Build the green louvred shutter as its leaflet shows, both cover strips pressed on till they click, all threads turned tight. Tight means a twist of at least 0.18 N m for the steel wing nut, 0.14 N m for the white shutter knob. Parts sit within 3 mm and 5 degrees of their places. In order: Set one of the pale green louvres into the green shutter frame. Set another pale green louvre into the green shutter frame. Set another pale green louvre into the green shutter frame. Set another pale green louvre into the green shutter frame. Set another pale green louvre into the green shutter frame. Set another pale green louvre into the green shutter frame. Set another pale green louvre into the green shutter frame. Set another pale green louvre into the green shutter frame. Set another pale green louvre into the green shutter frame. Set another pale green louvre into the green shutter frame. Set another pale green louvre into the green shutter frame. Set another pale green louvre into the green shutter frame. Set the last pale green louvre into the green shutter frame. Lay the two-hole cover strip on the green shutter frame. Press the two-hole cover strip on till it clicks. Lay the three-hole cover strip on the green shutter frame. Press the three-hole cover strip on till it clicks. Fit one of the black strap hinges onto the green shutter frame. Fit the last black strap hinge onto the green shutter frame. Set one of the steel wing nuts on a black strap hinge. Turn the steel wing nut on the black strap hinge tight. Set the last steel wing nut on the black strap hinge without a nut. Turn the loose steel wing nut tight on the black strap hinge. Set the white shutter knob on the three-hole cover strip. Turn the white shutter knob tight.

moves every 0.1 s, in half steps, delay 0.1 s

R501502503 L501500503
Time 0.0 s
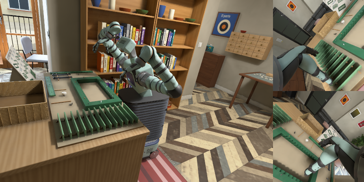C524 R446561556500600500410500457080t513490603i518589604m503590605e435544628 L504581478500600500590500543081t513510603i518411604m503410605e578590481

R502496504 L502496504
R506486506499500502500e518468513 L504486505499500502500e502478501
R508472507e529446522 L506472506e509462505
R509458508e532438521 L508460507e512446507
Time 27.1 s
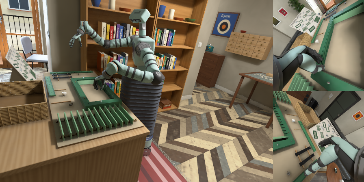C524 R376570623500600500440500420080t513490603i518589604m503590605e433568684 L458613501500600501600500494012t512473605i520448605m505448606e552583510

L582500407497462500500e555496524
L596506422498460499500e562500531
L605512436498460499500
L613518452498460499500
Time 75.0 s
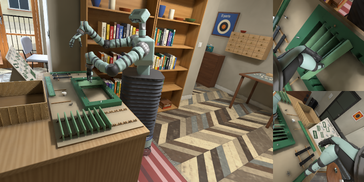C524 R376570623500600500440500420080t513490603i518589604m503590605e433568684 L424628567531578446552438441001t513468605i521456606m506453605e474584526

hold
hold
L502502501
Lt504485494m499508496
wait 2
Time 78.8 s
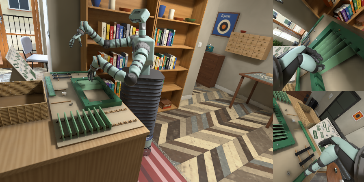C524 R376570623500600500440500420080t513490603i518589604m503590605e433568684 L431618551498600491573495432012t513472604i520447605m505447606e513590510

L541490388504462501500t500501500i500501500e581472475
L541490391503462500500e576472482
L540490393502462501500e568472489
L540490393502462501500e564476495
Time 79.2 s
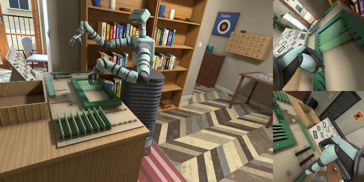C524 R376570623500600500440500420080t513490603i518589604m503590605e433568684 L439616526499600494590498455012t513473604i520448605m505448605e531585506

L541490391503462500500e556482499
L543490390503460500500e547484500
L543492390503460500500e539486502
L541490391502462501500
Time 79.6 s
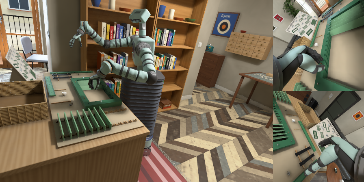C524 R376570623500600500440500420080t513490603i518589604m503590605e433568684 L449613501500600498599499484013t513473604i520448605m505448605e542582507

L543490390502460501500
L550498393502458501500
L557504398500456500500
L565514404500452500500e526502509
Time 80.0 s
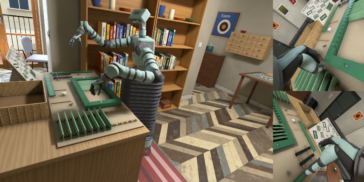C524 R376570623500600500440500420080t513490603i518589604m503590605e433568684 L457612480499600500599501511013t513473604i520448605m505448605e547580508

L571524411498450499500e526512515
L570532423498454499500
L561534438498460499500
L540538463498474499500
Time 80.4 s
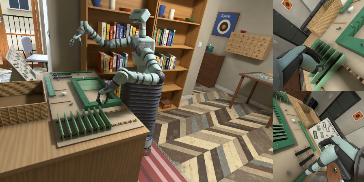C524 R376570623500600500440500420080t513490603i518589604m503590605e433568684 L473617460499600500588500547013t513473604i520448605m505448605e554583511

L519538484
L505524496498496499500
hold
hold
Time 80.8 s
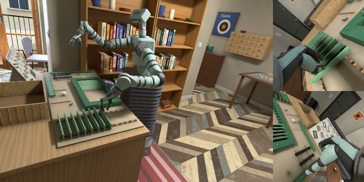C524 R376570623500600500440500420080t513490603i518589604m503590605e433568684 L475622458500600500586500552013t513473604i520448605m505448605e555585512

L503502502
L503504502t500503500i500497500m500497500
L502516501
L502528501500502500500i500497500
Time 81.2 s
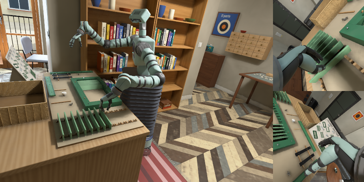C524 R376570623500600500440500420080t513490603i518589604m503590605e433568684 L476624458500600500586500552016t513475604i520446605m505446605e554586513

L502534501
L503536502
L503532502
L500524503
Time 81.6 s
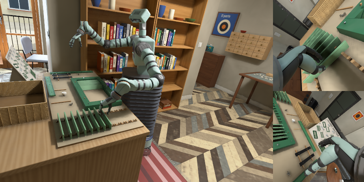C524 R376570623500600500440500420080t513490603i518589604m503590605e433568684 L476631458500600500586500551018t513476604i520445605m505445605e553589514

L500512503
L502504501
hold
hold
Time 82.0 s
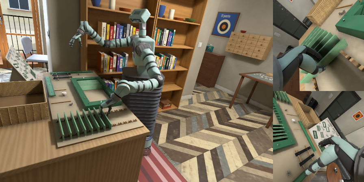C524 R376570623500600500440500420080t513490603i518589604m503590605e433568684 L476633458500600500586500551018t513476604i520445605m505445605e553590515

Lt500498500i500503500m500503500
Lt500496500i500506500m500505500
Lt500496500m500505500
Lt500496500i500506500m500505500
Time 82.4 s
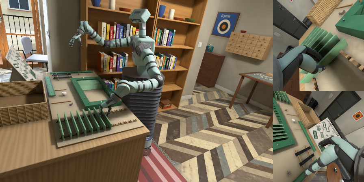C524 R376570623500600500440500420080t513490603i518589604m503590605e433568684 L476633458500600500586500551011t513473604i520450606m505449605e553590515

Lt500496500i500506500m500505500
Lt500496500i500506500m500506500
Lt500496500i499506499m500506499
Lt500498499i499503499m500501499
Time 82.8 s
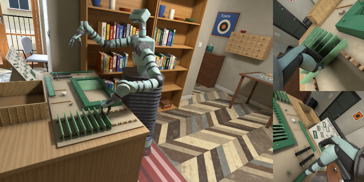C524 R376570623500600500440500420080t513490603i518589604m503590605e433568684 L476633458500600500586500551003t513471605i521455606m506455606e553590515

Lt501492497i498504498m500502498
Lt501487495i498506497m499504497
L503496502t502486495i498507497m499505497
L503478502m499506497
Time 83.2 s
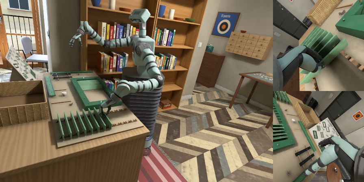C524 R376570623500600500440500420080t513490603i518589604m503590605e433568684 L476633458500600500586500551002t513469604i520455606m505455605e553590515

L499456504
L492438511500506500500
L482430524502514501500t501488496m500505498
L458442549502528501500e487472480
